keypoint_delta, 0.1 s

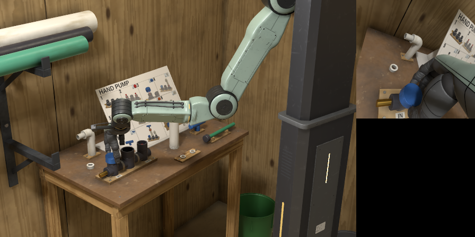R -244 934 1810, 0 100 0, -27 -1 96, 41, tips 11 24 148, 32 86 150, 7 82 149, -14 51 68. Base. Camera 1801, 0 40 92, 100 0 0

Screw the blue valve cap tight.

R498500500502500495500500504t501500500i500500500m500501500r500499500 B500500500
